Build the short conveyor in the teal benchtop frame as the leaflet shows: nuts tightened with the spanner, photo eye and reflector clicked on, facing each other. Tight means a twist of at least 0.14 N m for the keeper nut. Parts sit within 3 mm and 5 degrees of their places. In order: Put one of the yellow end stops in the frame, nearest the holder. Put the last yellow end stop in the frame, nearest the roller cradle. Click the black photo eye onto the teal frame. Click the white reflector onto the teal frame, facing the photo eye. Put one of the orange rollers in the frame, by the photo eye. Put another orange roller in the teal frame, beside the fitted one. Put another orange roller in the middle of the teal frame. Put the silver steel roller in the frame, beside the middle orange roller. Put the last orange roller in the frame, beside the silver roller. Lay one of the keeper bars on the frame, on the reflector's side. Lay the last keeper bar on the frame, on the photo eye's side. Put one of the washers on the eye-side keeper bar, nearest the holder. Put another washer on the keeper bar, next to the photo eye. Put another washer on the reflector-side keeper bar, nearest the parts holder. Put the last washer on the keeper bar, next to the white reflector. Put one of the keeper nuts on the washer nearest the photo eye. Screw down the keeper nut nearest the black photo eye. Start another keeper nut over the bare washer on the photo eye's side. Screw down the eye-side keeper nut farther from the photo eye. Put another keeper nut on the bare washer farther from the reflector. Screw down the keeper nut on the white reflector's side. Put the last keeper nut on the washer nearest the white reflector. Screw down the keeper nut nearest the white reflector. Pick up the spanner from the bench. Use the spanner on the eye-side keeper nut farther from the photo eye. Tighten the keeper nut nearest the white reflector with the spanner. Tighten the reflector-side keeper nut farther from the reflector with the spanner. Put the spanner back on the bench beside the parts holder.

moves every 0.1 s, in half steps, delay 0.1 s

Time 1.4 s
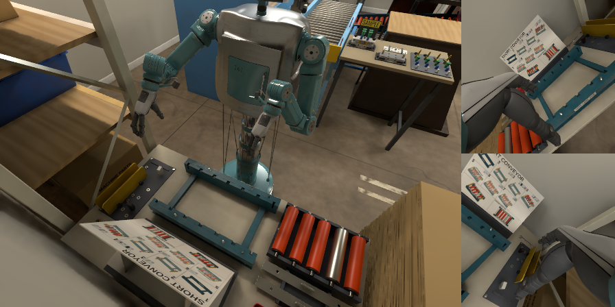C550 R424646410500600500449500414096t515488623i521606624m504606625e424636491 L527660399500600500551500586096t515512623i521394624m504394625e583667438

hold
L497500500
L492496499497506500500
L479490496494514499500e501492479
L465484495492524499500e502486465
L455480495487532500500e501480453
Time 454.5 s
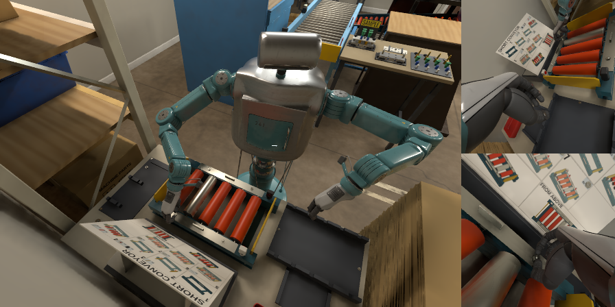C550 R443718351499600499453499412001t514535606i522558607m506544572e430668442 L575674335499600500589501545020t515471625i521436625m504436625e660633379

hold
Rt502499500i499500499
Rt502498499i499503499
Rt501497499i499505499
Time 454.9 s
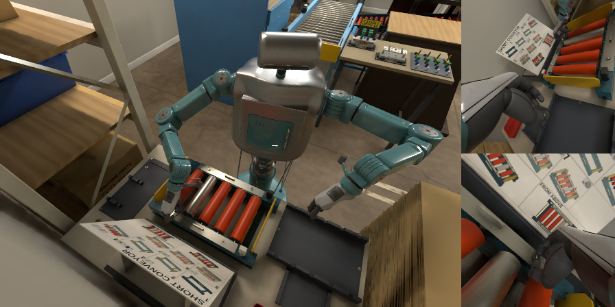C550 R443718351499600499453499412002t518534606i518559607m506544572e430668442 L575674335499600500589501545020t515471625i521436625m504436625e660633379

Rt499498500i501504500
Rt494500500i505501500
Rt490502500i509498500
Rt490502500i509496500
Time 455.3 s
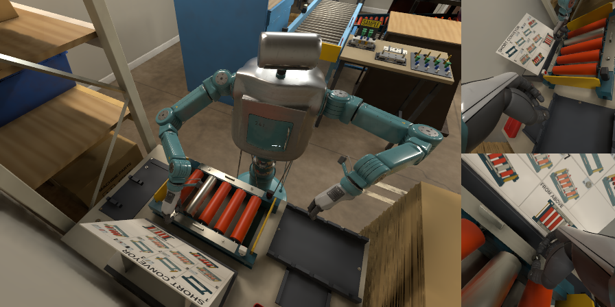C550 R443718351499600499453499412006t515532605i521563607m506544572e431668442 L575674335499600500589501545020t515471625i521436625m504436625e660633379

Rt494503500i505495500
Rt500505500i500494499
Rt504507499i497493498
Ri496494498
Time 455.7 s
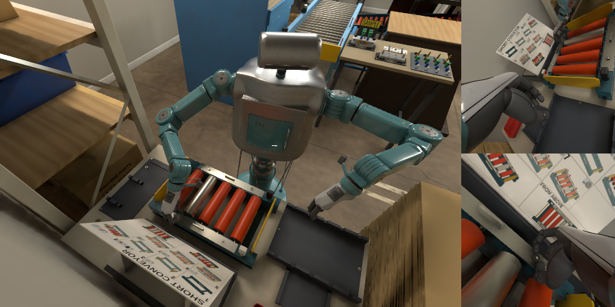C550 R443718351499600499453499412000t508536605i527556607m506544572e431668442 L575674335499600500589501545020t515471625i521436625m504436625e660633379

Rt504503499
R500502500i496496498
Rt505502498i496497498
Rt506503498i496497497
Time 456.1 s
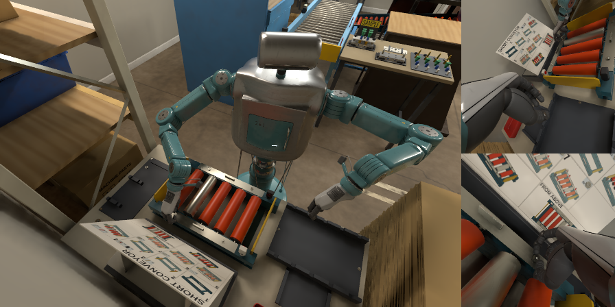C550 R443718351499600499453499412000t510537606i525556608m506544572e431668442 L575674335499600500589501545020t515471625i521436625m504436625e660633379

Rt507503498i496497497
Rt506503498i496497498
Rt506503498
Rt505504498i498496498
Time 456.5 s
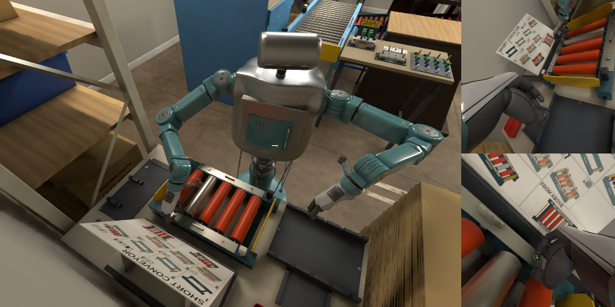C550 R443718351499600499453499412001t515535605i520558607m506544572e431668442 L575674335499600500589501545020t515471625i521436625m504436625e660633379

hold
Rt502499500i499502500
Rt502497500i500505500
Rt500497500
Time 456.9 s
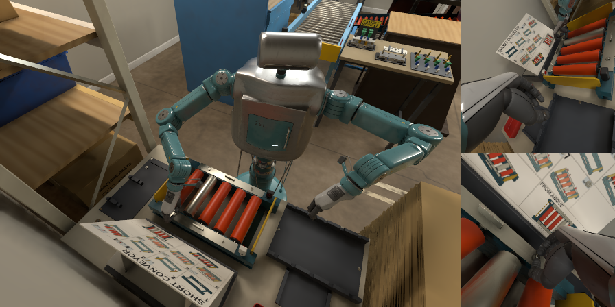C550 R443718351499600499453499412003t518534606i518559607m506544572e430668442 L575674335499600500589501545020t515471625i521436625m504436625e660633379

Rt496499500i503503500
Rt491501500i507499500
Rt490502500i510496500
Rt492503499
